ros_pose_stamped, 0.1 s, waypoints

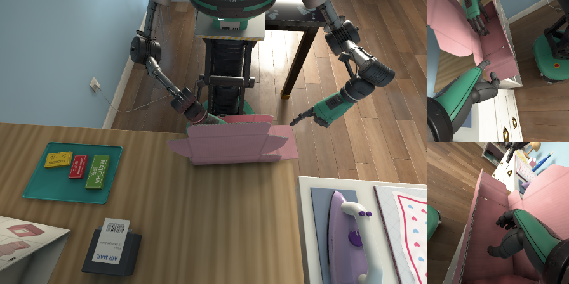R 462 -9 843, 0 0 -100, 21 98 -1, 59, tips 15 12 125, 21 85 126, 4 87 125, -13 86 121, -27 89 109. L 398 340 914, -11 23 -97, -36 90 25, 0, tips 32 -83 88, 27 -143 97, 5 -40 64, -10 -38 59, -21 -38 54. Base. Camera 861 28 1551, -47 -6 -88, -10 99 -2
right_pose: {position: {x: 0.4624, y: -0.0086, z: 0.8426}, orientation: {x: -0.105, y: -0.994, z: 0.003, w: 0.002}}
right_gripper: {position: 0.0594}
right_thumb: {thumb_x: 0.0152, thumb_y: 0.0115, thumb_z: 0.1247}
right_index: {index_x: 0.0208, index_y: 0.0849, index_z: 0.1255}
right_middle: {middle_x: 0.0040, middle_y: 0.0870, middle_z: 0.1254}
right_ring: {ring_x: -0.0126, ring_y: 0.0864, ring_z: 0.1214}
right_little: {little_x: -0.0275, little_y: 0.0885, little_z: 0.1091}
left_pose: {position: {x: 0.3982, y: 0.3405, z: 0.9142}, orientation: {x: 0.190, y: -0.974, z: -0.122, w: 0.031}}
left_gripper: {position: 0.0000}
left_thumb: {thumb_x: 0.0317, thumb_y: -0.0828, thumb_z: 0.0876}
left_index: {index_x: 0.0266, index_y: -0.1432, index_z: 0.0967}
left_middle: {middle_x: 0.0055, middle_y: -0.0402, middle_z: 0.0637}
left_ring: {ring_x: -0.0098, ring_y: -0.0375, ring_z: 0.0587}
left_little: {little_x: -0.0212, little_y: -0.0380, little_z: 0.0541}
base: {forward: 0.0000, left: 0.0000, turn_left: 0.000}

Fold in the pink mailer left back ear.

right_pose: {position: {x: 0.4626, y: -0.0086, z: 0.8172}, orientation: {x: -0.108, y: -0.994, z: 0.002, w: -0.001}}
right_gripper: {position: 0.0632}
right_thumb: {thumb_x: 0.0153, thumb_y: 0.0075, thumb_z: 0.1247}
right_index: {index_x: 0.0208, index_y: 0.0859, index_z: 0.1255}
right_middle: {middle_x: 0.0040, middle_y: 0.0860, middle_z: 0.1254}
right_ring: {ring_x: -0.0126, ring_y: 0.0861, ring_z: 0.1214}
right_little: {little_x: -0.0276, little_y: 0.0886, little_z: 0.1090}
left_pose: {position: {x: 0.3982, y: 0.3405, z: 0.9142}, orientation: {x: 0.196, y: -0.972, z: -0.122, w: 0.030}}
left_thumb: {thumb_x: 0.0316, thumb_y: -0.0829, thumb_z: 0.0875}
left_index: {index_x: 0.0262, index_y: -0.1439, index_z: 0.0972}
left_middle: {middle_x: 0.0055, middle_y: -0.0405, middle_z: 0.0638}
left_ring: {ring_x: -0.0096, ring_y: -0.0371, ring_z: 0.0589}
left_little: {little_x: -0.0204, little_y: -0.0377, little_z: 0.0543}
base: {forward: 0.0001, left: 0.0002, turn_left: 0.000}
